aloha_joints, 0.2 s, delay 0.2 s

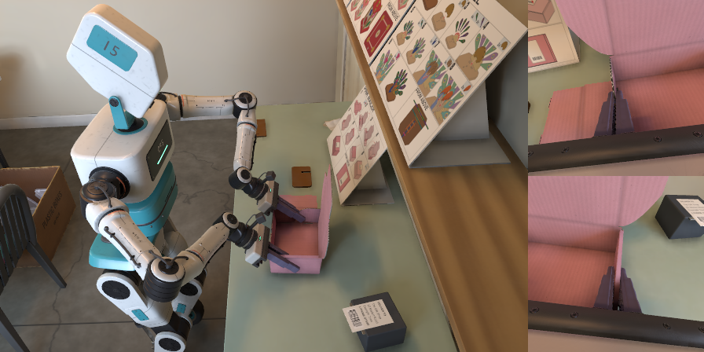R joints 77 43 -104 116 -161 68 91, 562 -151 36, 76 4 -64, 6 -100 1, 9. L joints 84 23 -111 108 -155 78 108, 562 74 29, 76 4 -65, 6 -100 2, 2. Torso joints 371. Base. Camera 671 -1124 1171, -15 77 -62, 99 14 -6
[1.460, 0.396, -1.942, 1.879, -2.700, 1.356, 1.883, 0.02, 1.347, 0.745, -1.807, 2.028, -2.813, 1.195, 1.596, 0.07, 0.371, 0.000, 0.000, 0.000]

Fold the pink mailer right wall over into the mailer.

[1.453, 0.385, -1.953, 1.872, -2.708, 1.369, 1.886, 0.22, 1.385, 0.717, -1.909, 1.987, -2.845, 1.142, 1.683, 0.04, 0.369, 0.000, 0.000, -0.001]
